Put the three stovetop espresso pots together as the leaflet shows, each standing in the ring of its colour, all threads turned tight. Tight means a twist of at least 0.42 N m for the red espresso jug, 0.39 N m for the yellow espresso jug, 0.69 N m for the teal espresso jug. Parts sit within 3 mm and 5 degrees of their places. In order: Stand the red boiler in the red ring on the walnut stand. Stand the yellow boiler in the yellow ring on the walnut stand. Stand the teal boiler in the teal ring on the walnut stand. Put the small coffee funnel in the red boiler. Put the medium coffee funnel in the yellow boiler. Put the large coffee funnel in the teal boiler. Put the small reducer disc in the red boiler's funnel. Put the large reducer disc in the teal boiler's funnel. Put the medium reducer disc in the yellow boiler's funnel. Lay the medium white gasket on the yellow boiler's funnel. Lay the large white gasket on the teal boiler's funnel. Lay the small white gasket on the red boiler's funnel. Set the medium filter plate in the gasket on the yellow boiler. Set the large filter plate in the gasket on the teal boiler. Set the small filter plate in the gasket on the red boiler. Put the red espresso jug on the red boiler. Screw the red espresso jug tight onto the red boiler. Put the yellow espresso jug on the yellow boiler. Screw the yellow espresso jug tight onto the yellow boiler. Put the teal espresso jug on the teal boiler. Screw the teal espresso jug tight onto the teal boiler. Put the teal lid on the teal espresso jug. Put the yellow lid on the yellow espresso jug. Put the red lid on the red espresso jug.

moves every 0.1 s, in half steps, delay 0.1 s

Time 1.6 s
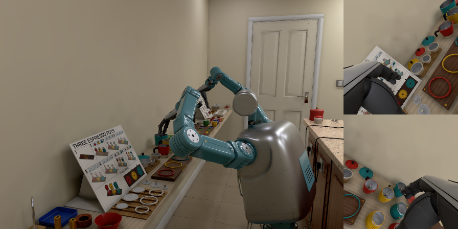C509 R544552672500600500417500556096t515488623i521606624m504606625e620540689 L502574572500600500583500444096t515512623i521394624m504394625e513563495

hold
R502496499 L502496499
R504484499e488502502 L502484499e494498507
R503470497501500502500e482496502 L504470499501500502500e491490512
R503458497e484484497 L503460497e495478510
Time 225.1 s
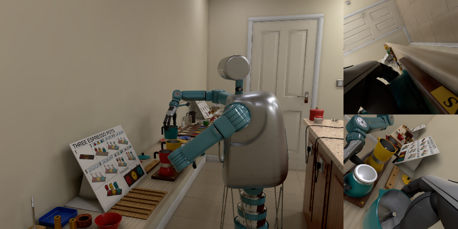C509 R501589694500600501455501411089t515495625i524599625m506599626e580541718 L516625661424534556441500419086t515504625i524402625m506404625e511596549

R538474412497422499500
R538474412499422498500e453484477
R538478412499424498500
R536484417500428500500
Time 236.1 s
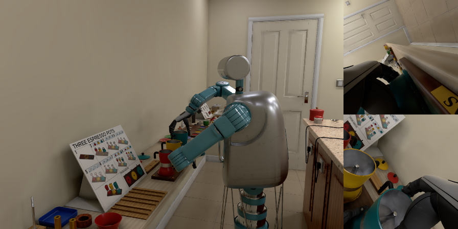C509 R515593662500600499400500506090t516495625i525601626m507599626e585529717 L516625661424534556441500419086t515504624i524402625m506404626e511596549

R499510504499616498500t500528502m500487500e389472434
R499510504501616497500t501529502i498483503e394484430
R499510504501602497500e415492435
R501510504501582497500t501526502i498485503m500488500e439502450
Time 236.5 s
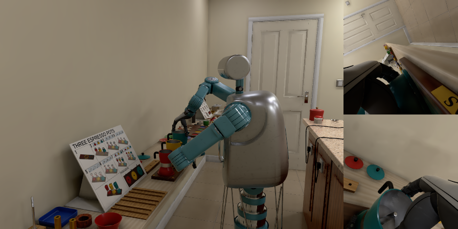C509 R514593662499600499436500577090t516495625i524601626m507598626e563522705 L516625661424534556441500419086t515504624i524402625m506404626e512596549

R502508506501550497500t500511502i499494501m500495500e466506472
R502506506t500499500i500501500m500501500e488504490
R501492504500492500500i500502500m500502500e508496505
R503474501500472500500t500500501i500502499m500503500e524486514
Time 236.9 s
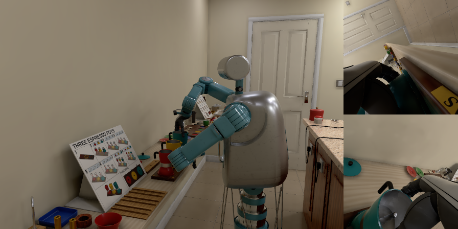C509 R514593662500600500470500595093t515492624i524601626m507598626e555522698 L516625661424534556441500419086t514504624i524402625m506404626e511596549

R502468499500442500500t499500500i500501499m500503500e549486535
R500472500498412501500t500497499i500503499m500505500e578496557
R501484502498398501500t500497499m500505500e594514566
R501494502500394500500i500505498e601532567
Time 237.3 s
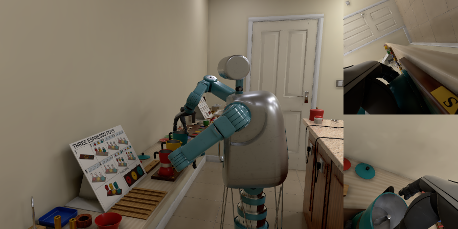C509 R515587662500600500434500575096t515491624i524600626m507602626e566520705 L516625661424534556441500419086t515504625i524402625m506404626e512596549

R500500500500394500500
R500500500498396501500t500499500
R501500502498402501500i500504499e572534529
R499500503498412501500
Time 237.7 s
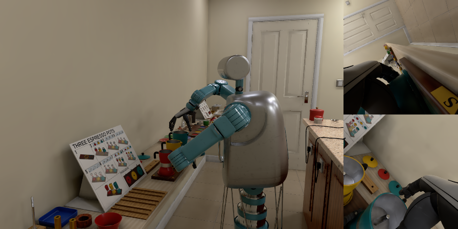C509 R515586662501600500400501507096t515488623i524601626m507606626e586528717 L516625661424534556441500419086t515504624i524402625m506404626e511596549

R498500501498416501500
R498500501498418501500
R496500501499418503500e489528504
R499500503499412503500e472540500
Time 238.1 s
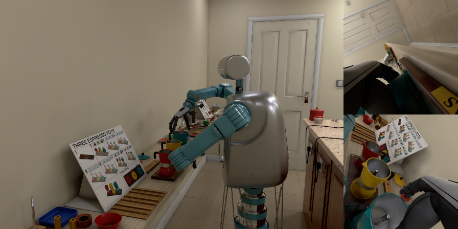C509 R515586662501600500416501445096t516488623i524604625m507606626e592532719 L516625661424534556441500419086t515504624i524402625m506404626e512596549

R499502503500404500500
R498502501500398500500
R499500498500394500500
R499504498500404500500e423506471
